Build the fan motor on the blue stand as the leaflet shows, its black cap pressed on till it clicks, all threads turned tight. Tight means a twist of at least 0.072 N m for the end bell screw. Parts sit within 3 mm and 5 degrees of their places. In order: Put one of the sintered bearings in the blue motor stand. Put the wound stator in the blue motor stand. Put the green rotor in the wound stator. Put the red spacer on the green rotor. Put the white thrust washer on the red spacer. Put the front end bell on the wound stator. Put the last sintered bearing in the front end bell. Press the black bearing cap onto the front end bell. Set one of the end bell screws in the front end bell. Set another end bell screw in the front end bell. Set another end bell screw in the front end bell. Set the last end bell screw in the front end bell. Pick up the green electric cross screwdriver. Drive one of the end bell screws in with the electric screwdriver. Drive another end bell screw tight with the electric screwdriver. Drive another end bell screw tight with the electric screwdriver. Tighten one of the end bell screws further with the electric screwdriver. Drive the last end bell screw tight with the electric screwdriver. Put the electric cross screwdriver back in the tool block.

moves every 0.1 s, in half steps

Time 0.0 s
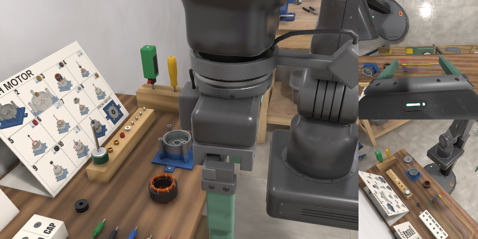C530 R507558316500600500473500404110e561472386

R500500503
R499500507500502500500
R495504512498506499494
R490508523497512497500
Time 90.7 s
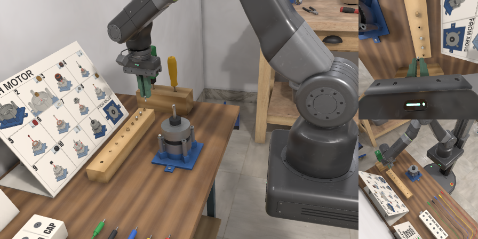C530 R464614486500600500408500539008e514492440

R540480432500464500500
R540482432500464500500
R540482432500464500500
R540482432500464500500
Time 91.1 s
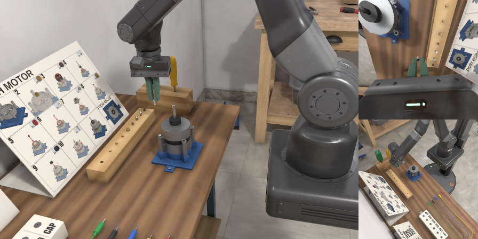C530 R473610472500600500401499513008e522485430

R539484433498464499500
R536490436498468499500
R529506448500476500500
R524520460500486500500
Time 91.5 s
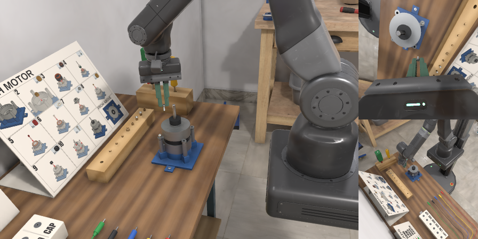C530 R480609459500600500401500490008e529480423

R515524473
R510518482
R505508491
R503502497
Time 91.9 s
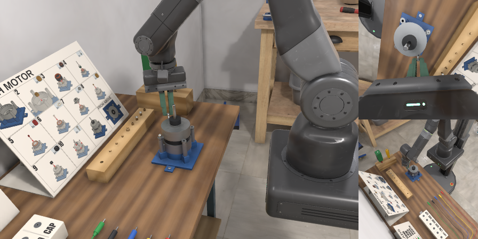C530 R482613455500600500401500488008e528480422

hold
R501498498500498500500
hold
hold
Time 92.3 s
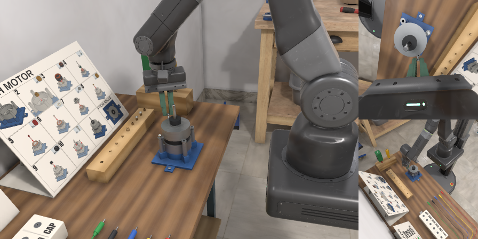C530 R482613455500600500401500487008e528480422

R500508500
R500516500
R501518498
R503516500
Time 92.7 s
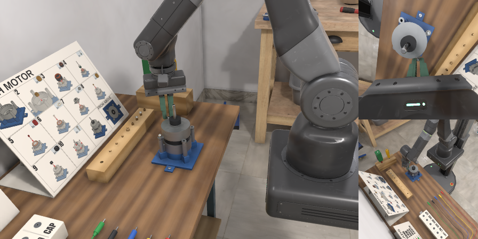C530 R482616455500600500401500487008e525481423

R503514500
R503512500
R501510498
R501510498
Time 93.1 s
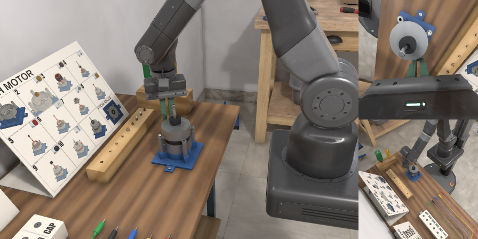C530 R482619455500600500401500487008e523483424

hold
hold
hold
R501498498500500500510
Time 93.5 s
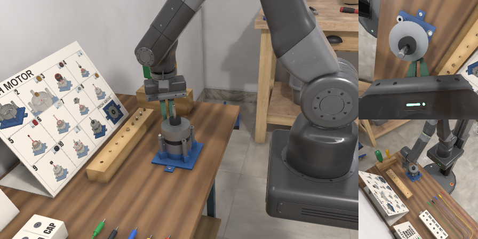C530 R482619455500600500401500487008e522483424

R501498498500500500507
hold
hold
hold
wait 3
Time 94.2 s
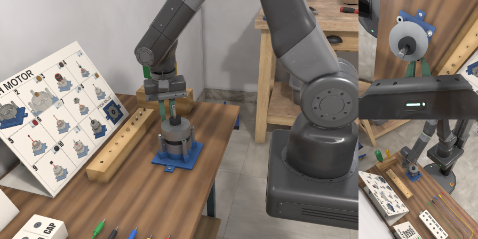C530 R482619454500600500401500487015e522483424

R502492501
R500482503
R495466512
R489458522500502500505
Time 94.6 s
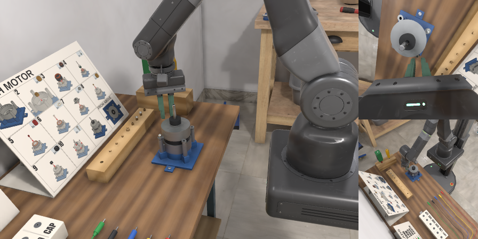C530 R481614456500600500401500487015e525482423

R474462530500512500500
R461476533500524500503
R450494536500530500500
R448508539500534500500
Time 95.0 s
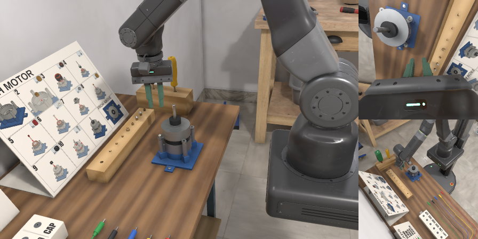C530 R472611464500600500400500505020e523483426

R445516540500534500500
R446518538502534501500
R446520538502534501500
R450522536502532501500
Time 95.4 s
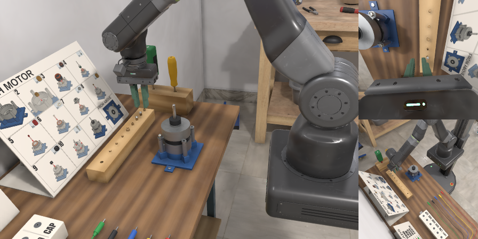C530 R460615472500600500405500530018e514490432

R461530530500526500500
R472536521500518500500
R484530510502510501503
R495520503
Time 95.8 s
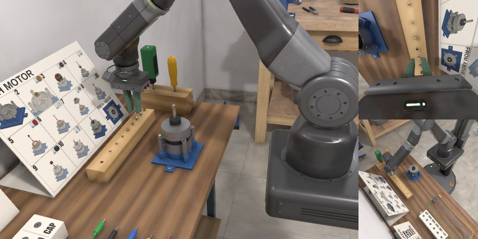C530 R454622476500600500409500541018e506497436

R501510498
hold
hold
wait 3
R500508500
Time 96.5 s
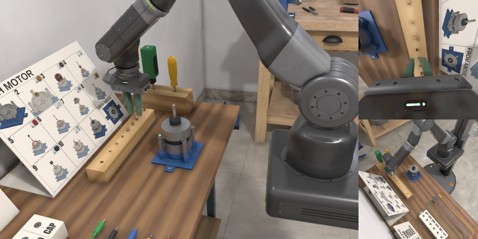C530 R454623476500600500409500541021e505498436

R498518499
R500522497
R503520497
R503512500
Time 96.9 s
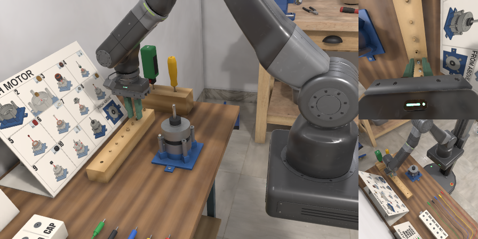C530 R454627476500600500409500541021e503500437

hold
R501498498
R501498498500500500479
hold
hold
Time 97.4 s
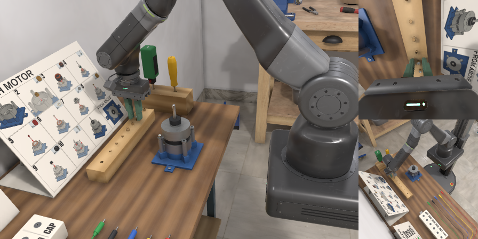C530 R454628476500600500409500541010e503500437

hold
hold
hold
R501490498
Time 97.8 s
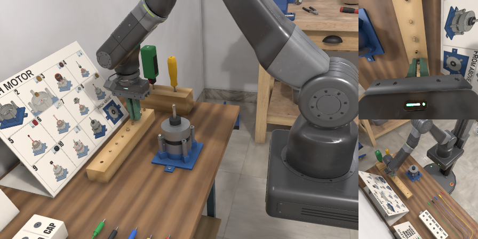C530 R454628476500600500409500541008e503500437

R501478498
R501460498
R501446496
R501438480500496500500
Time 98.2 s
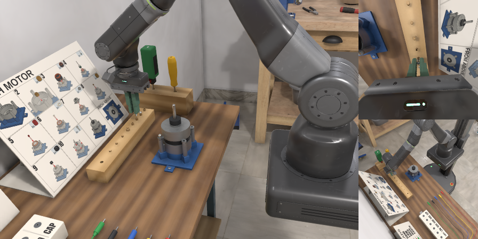C530 R454620476500600500409500541008e507496435

R503434460500492500500
R504430437500486500500
R503428423500484500500
R503432413498482499500
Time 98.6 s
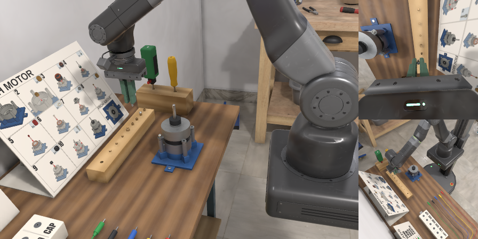C530 R454606464500600501405500532008e515488426

R503440410498480499500
R504456403500480500500
R510472400500480500500
R534486408497480500500
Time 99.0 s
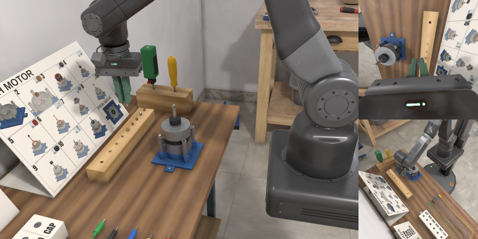C530 R455596444500600501402500518007e524481415

R562496424497478500500
R587506448500478500500
R600514467500480500500
R602526477498482499500
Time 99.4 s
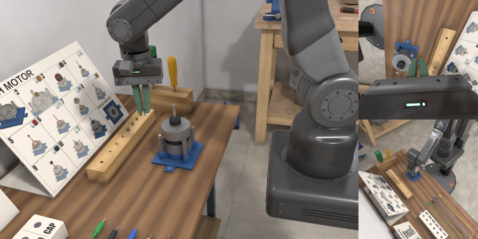C530 R472597432500600501400500502007e536476410

R600536478498482499500
R592542479500482500500
R581544483500484500500
R551546496500490500500
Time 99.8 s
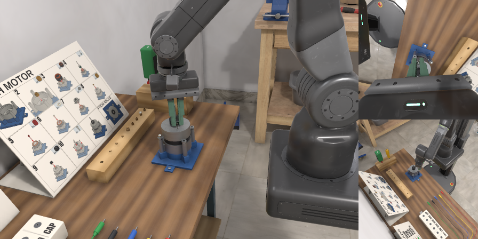C530 R491606427500600500401500489007e544473408

R518544510
R498534514
R495522512
R499510507
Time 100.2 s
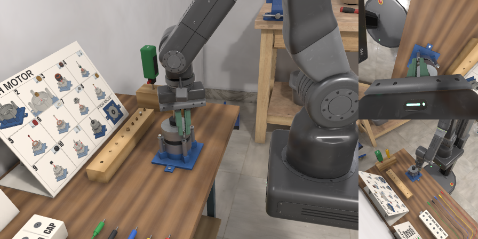C530 R493613429500600500401500488007e537476410

R500504503
hold
hold
R500504500
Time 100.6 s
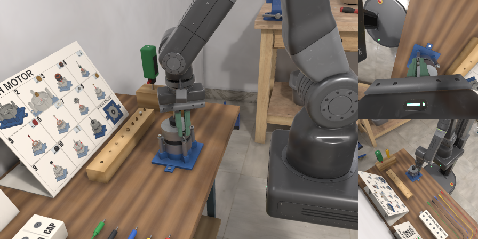C530 R493614430500600500401500488007e536476410

R500510500
R500512500
R503512500
R503512500
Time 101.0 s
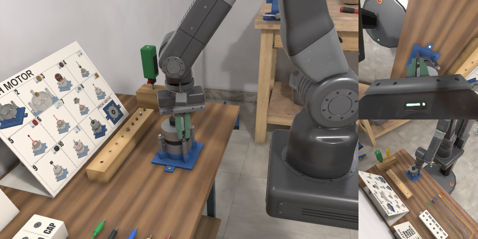C530 R493616430500600500401500488007e533477410

R500512500
R500510500
R503508500
hold
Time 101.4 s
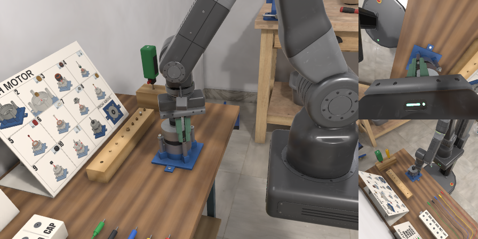C530 R493619430500600500401500488007e531478410

R500502500
hold
hold
R500500500500498500510
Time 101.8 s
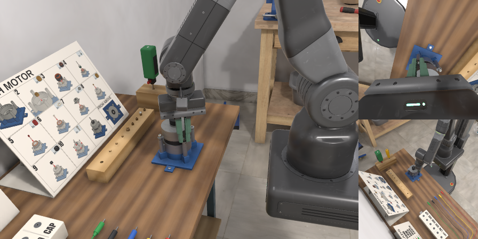C530 R493619430500600500401500488007e530478410

R500500500500498500508
hold
hold
hold
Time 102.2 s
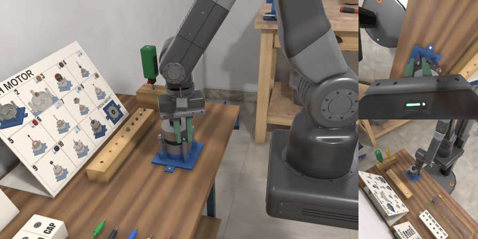C530 R493619430500600500401500487016e530478410

hold
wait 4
R503490500
R504478495
R507460485
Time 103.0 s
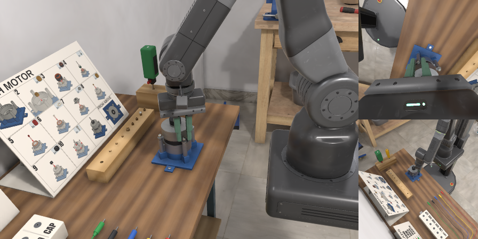C530 R493617429500600500401500487015e533477410

R506444481500502500505
R483430496500510500500
R452424516500520500500
R431424528500524500500
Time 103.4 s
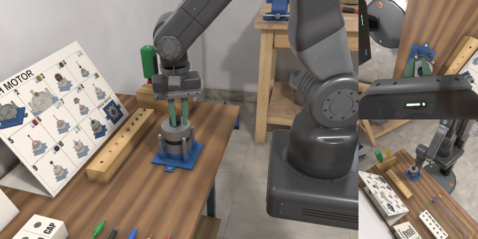C530 R489603429500600500400500494020e544473409

R423428531499526502500
R417436535499526507500
R416444536500526516500
R422460533500524524500
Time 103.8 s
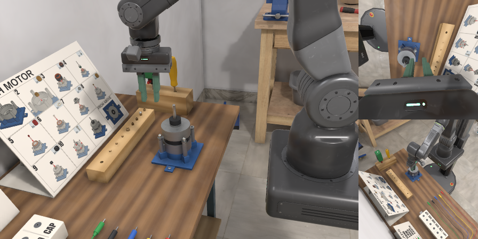C530 R471589436494600500401494514020e543474411

R430478529502520531500
R435490536504518532500
R442494545503520527500
R462498557499522507500
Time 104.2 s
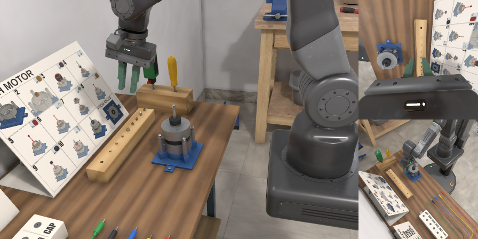C530 R457586444474597504408474528020e541474413

R482502567495520485500
R499510568492518472500
R510520564494518471500
R515540568494522476500
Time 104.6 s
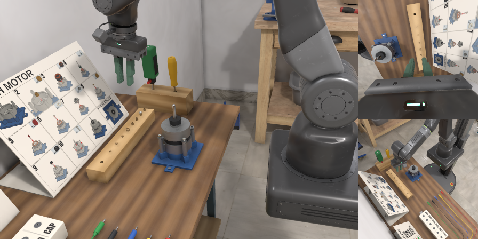C530 R455588458490600502410490542020e529479420

R514560576494526482500
R511572576496528489500
R510578572500528494500
R508580565501524498500
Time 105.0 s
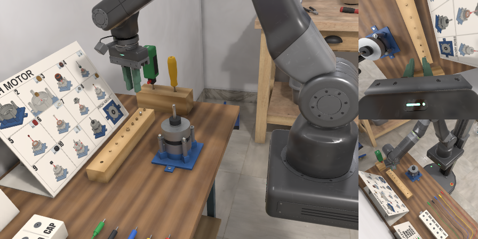C530 R457603474500600499420500560020e517488431

R506578561502522501500
R505572546502518501500
R504562532502514501500
R503544518
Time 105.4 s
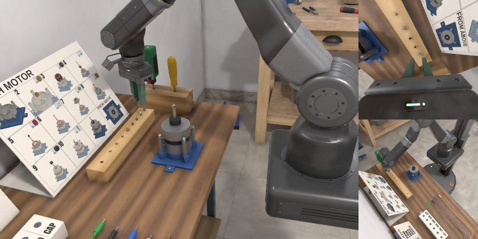C530 R458619485500600500429500570020e509496440

R503528508500504500500
hold
R501502498
hold
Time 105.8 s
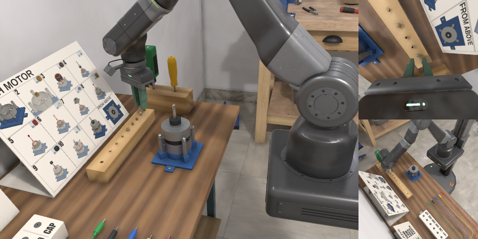C530 R458623486500600500430500571020e507498442

hold
R501504498
R500508497
R500516497
R500518497
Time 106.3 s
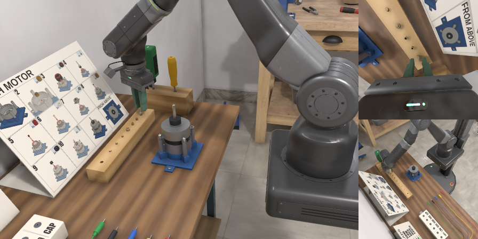C530 R458625486500600500430500571020e506500442

R501516498
R501512498
hold
hold
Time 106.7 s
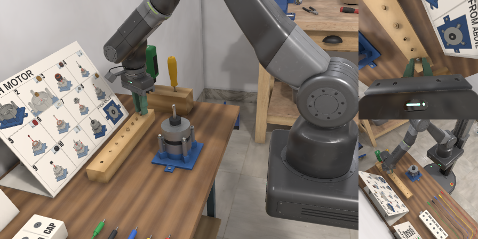C530 R458628486500600500430500571020e505501443

R501498498500500500480
hold
hold
hold
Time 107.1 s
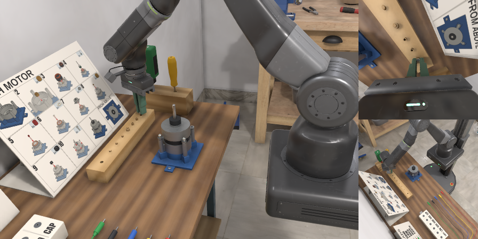C530 R458628486500600500430500571008e505501443

hold
hold
hold
hold
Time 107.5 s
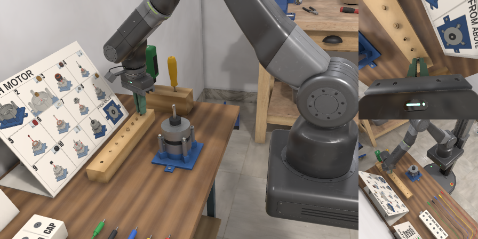C530 R458628486500600500430500571007e505501443

R501490498
R501478498
R501460498
R504446498
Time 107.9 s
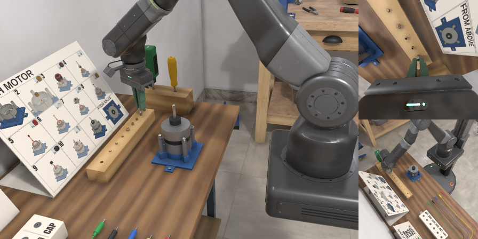C530 R458622485500600500430500571007e507499442

R516436487500506500500
R529432475500514500500
R547430461500522500500
R562432450500528500500
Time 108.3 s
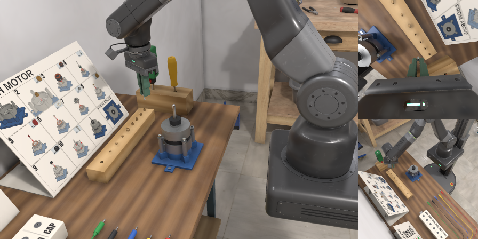C530 R466608480499600500439500579007e517489436

R572444441500532500500
R579458436501534498500
R583478434500534497500
R584492433498532499500
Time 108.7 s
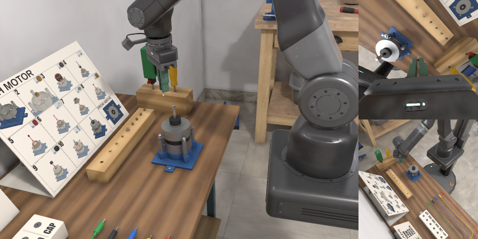C530 R482600466500600500461500592007e533479425

R584500430500532500500
R584504430500532500500
R579516436500530500500
R567532447498524499500
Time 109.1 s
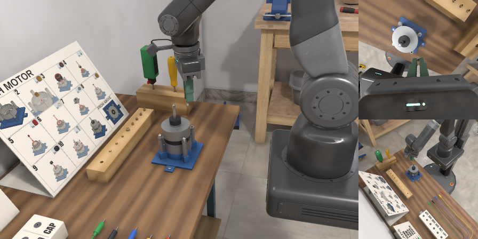C530 R499603452500600501482499598007e546473417

R534544463498514499500
R504550480500506500500
R488540490500502500500
R487524491
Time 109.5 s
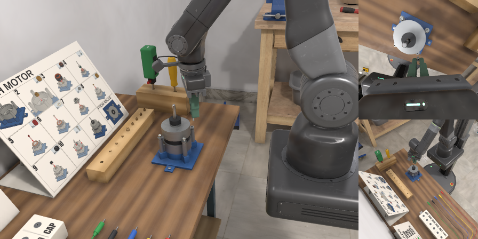C530 R500612448500600500487500599007e541475418

hold
hold
R500498500
hold
R500500500
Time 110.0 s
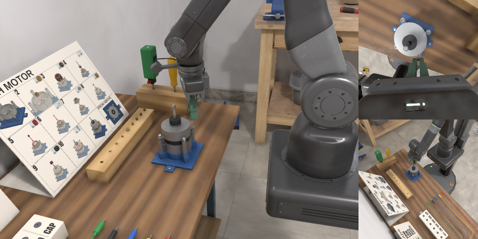C530 R500612447500600500487500599007e539475418

hold
hold
R500500500
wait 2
R502500501
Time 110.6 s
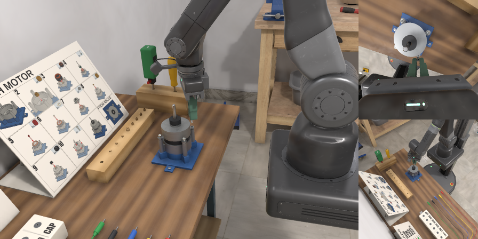C530 R500613447500600500487500599007e539475418

hold
R500504500
R501512498
R501518498
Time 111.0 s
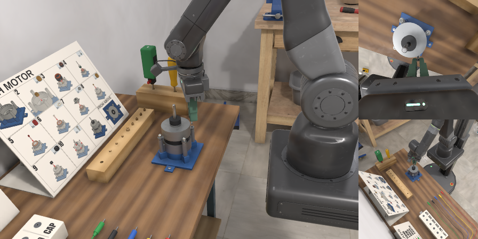C530 R500615448500600500487500599007e537476418

R500516500
R500514500
R501512498
R501512498
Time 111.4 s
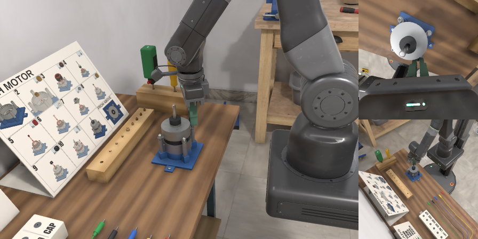C530 R499618448500600500487500599007e534477419

R500512500
R502508501
R500504500
hold
